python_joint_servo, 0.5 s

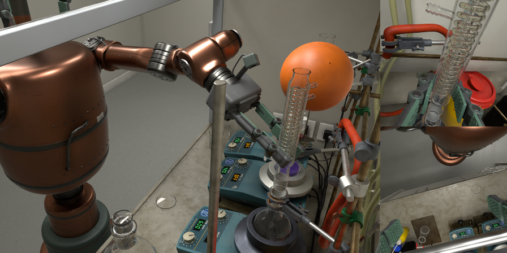R joints 166 70 -100 95 157 -115 67, 301 -187 1570, 0 0 -100, 0 100 0, 138. L joints 99 10 -31 36 -143 55 20, 865 -171 1394, 84 -34 -42, -37 -93 0, 33. Torso joints 484. Camera 926 -699 1755, -38 76 -52, 89 45 0
right.servo_j([2.893, 1.221, -1.746, 1.662, 2.743, -2.011, 1.166])
right.gripper.move(0.138)
left.servo_j([1.728, 0.170, -0.544, 0.633, -2.490, 0.953, 0.352])
left.gripper.move(0.033)
torso.move(0.484)

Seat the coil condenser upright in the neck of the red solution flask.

left.servo_j([1.691, 0.178, -0.565, 0.686, -2.503, 0.954, 0.383])
left.gripper.move(0.000)
